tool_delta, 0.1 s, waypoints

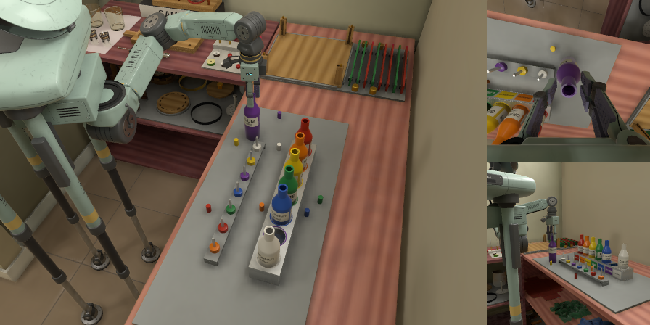R -2 796 1003, 0 100 0, 14 0 99, 42. Base. Camera 981, -3 74 67, 100 4 0

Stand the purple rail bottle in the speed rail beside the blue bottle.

R500500500500499500460 B501500500
